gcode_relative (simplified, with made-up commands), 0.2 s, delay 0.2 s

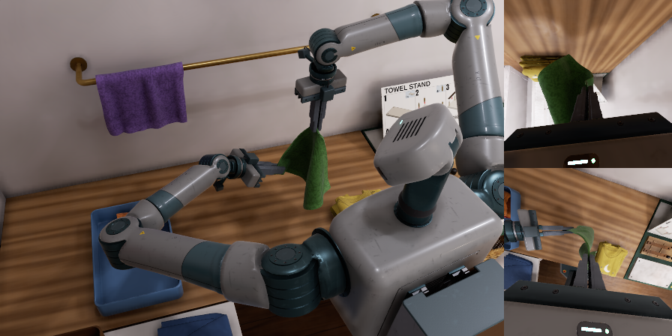R 530 -93 1210, 0 0 -100, -5 -100 0, 3. L 582 -12 1018, 8 -86 -50, 100 9 0, 3. Base. Camera -296 489 2099, 62 -29 -73, -42 -91 0

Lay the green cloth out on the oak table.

T1 G91 G1 X-3.1 Y3.2 Z-1.7 A0.5 B-0.4 C6.9 S1.4
T2 G91 G1 X-3.4 Y16.3 Z6.8 A3.1 B0.3 C-1.4 S2.3
